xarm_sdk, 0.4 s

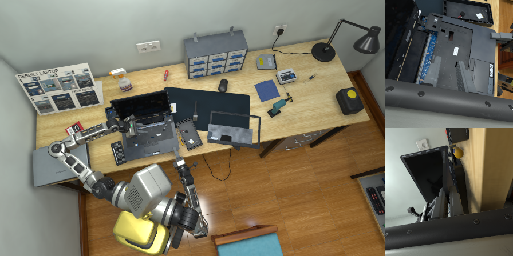R 407 -6 36, 74 67 0, 1 0 -100, 6. L 443 197 117, 38 -60 -70, -84 -54 0, 30. Base. Camera 42 -241 1511, 34 11 -93, 33 -94 1
right.set_servo_cartesian([407.5, -5.9, 35.9, -89.9, -0.4, -47.7])
right.set_gripper_position(47)
left.set_servo_cartesian([443.3, 197.3, 116.9, 179.9, -45.2, -57.2])
left.set_gripper_position(232)
base.move(0.0, 0.0, 0.0)

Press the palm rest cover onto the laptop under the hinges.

right.set_servo_cartesian([408.0, -7.2, 32.0, -89.5, 0.5, -47.7])
right.set_gripper_position(0)
left.set_servo_cartesian([443.2, 197.2, 117.0, 180.0, -45.2, -57.2])
base.move(0.1, 0.0, 0.0)
